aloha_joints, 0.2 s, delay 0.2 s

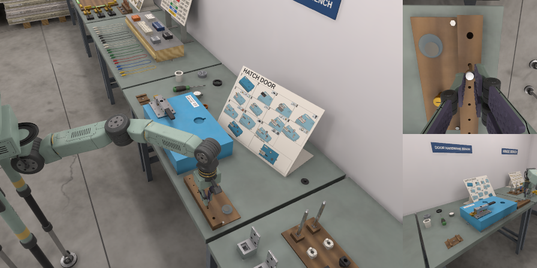R joints 13 103 94 46 77 96 31, 775 -400 90, 0 0 -100, -100 0 0, 12. Torso joints 608. Base. Camera 442 -1020 1042, 33 67 -67, 89 -45 0
[0.224, 1.805, 1.642, 0.798, 1.352, 1.680, 0.542, 0.10, 0.608, 0.000, 0.000, 0.000]

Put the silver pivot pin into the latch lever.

[0.235, 1.815, 1.640, 0.774, 1.350, 1.695, 0.553, 0.06, 0.608, 0.000, 0.000, 0.000]
